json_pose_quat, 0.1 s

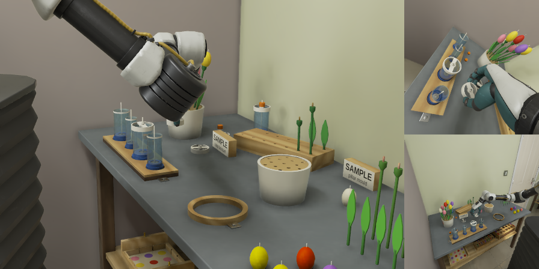R 433 -388 133, 0 0 -100, 94 34 0, 39, tips 15 19 124, 24 72 125, 7 73 125, -11 42 56, -22 42 51. Base. Camera -1010 -578 523, 96 8 -29, 9 -100 1
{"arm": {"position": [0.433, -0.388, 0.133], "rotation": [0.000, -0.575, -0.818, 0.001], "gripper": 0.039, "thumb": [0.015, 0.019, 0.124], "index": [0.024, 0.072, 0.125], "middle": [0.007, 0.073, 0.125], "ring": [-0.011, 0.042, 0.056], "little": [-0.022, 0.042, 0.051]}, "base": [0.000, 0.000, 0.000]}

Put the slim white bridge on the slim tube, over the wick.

{"arm": {"position": [0.423, -0.375, 0.149], "rotation": [0.000, -0.641, -0.767, 0.001], "gripper": 0.024, "thumb": [0.015, 0.031, 0.122], "index": [0.023, 0.066, 0.124], "middle": [0.006, 0.066, 0.123], "ring": [-0.011, 0.043, 0.056]}}
